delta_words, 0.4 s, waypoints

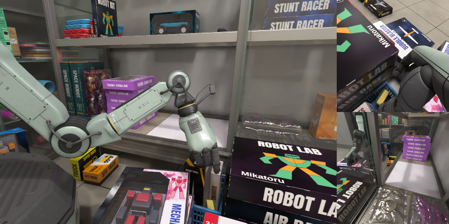R 138 316 536, 32 89 32, 13 29 -95, 46, tips 20 11 148, 20 101 150, 8 52 89, -14 49 79. Camera 613, 0 29 96, 100 0 0

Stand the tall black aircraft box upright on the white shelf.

R left 14 up 22 away 14 tipnear 7 ccw 17 tipright 10 open 1t500499500i500500500m500500500r500500499
